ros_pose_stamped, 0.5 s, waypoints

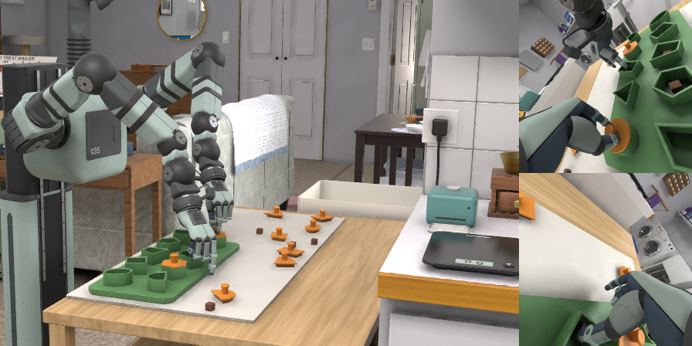R 575 -229 802, -10 4 -99, 88 -46 -11, 48, tips 13 -2 104, 12 81 105, 5 36 62, -8 33 55. L 498 -38 826, 1 -7 -100, -83 55 -5, 3, tips 13 -28 104, 14 -49 105, 6 -38 53, -9 -36 47. Base. Camera 1435 -1622 1305, -45 87 -18, 89 46 2
right_pose: {position: {x: 0.5755, y: -0.2294, z: 0.8019}, orientation: {x: -0.854, y: -0.518, z: 0.030, w: 0.044}}
right_gripper: {position: 0.0483}
right_thumb: {thumb_x: 0.0129, thumb_y: -0.0024, thumb_z: 0.1039}
right_index: {index_x: 0.0123, index_y: 0.0807, index_z: 0.1054}
right_middle: {middle_x: 0.0052, middle_y: 0.0365, middle_z: 0.0625}
right_ring: {ring_x: -0.0081, ring_y: 0.0335, ring_z: 0.0552}
left_pose: {position: {x: 0.4984, y: -0.0384, z: 0.8261}, orientation: {x: 0.472, y: -0.881, z: 0.034, w: 0.010}}
left_gripper: {position: 0.0032}
left_thumb: {thumb_x: 0.0132, thumb_y: -0.0277, thumb_z: 0.1044}
left_index: {index_x: 0.0137, index_y: -0.0492, index_z: 0.1053}
left_middle: {middle_x: 0.0056, middle_y: -0.0378, middle_z: 0.0529}
left_ring: {ring_x: -0.0088, ring_y: -0.0358, ring_z: 0.0470}
base: {forward: 0.0000, left: 0.0000, turn_left: 0.000}

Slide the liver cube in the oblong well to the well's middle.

right_pose: {position: {x: 0.5759, y: -0.2297, z: 0.8043}, orientation: {x: -0.854, y: -0.517, z: 0.030, w: 0.043}}
right_gripper: {position: 0.0489}
right_thumb: {thumb_x: 0.0139, thumb_y: -0.0028, thumb_z: 0.1036}
right_index: {index_x: 0.0123, index_y: 0.0809, index_z: 0.1054}
right_middle: {middle_x: 0.0057, middle_y: 0.0366, middle_z: 0.0618}
right_ring: {ring_x: -0.0082, ring_y: 0.0334, ring_z: 0.0545}
left_pose: {position: {x: 0.4985, y: -0.0386, z: 0.8262}, orientation: {x: 0.472, y: -0.881, z: 0.034, w: 0.010}}
left_gripper: {position: 0.0000}
left_thumb: {thumb_x: 0.0148, thumb_y: -0.0388, thumb_z: 0.1012}
left_index: {index_x: 0.0151, index_y: -0.0385, index_z: 0.1015}
left_middle: {middle_x: 0.0056, middle_y: -0.0378, middle_z: 0.0527}
left_ring: {ring_x: -0.0087, ring_y: -0.0359, ring_z: 0.0469}
base: {forward: 0.0000, left: -0.0001, turn_left: 0.000}
